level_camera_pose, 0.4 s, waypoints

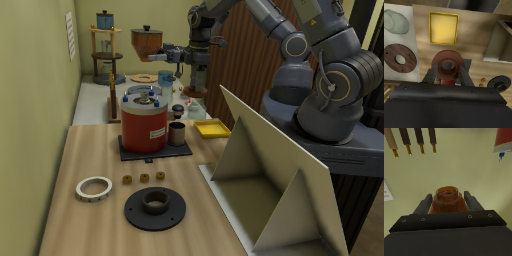R -164 208 1091, -85 0 -53, 53 0 -85, 79. L 34 269 927, 0 100 0, 29 0 -96, 50. Base. Camera 470, 3 42 91, 100 -7 0
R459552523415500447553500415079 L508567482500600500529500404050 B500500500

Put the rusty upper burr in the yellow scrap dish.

R459552523415500447553500415077 L528593494500600500529500404041
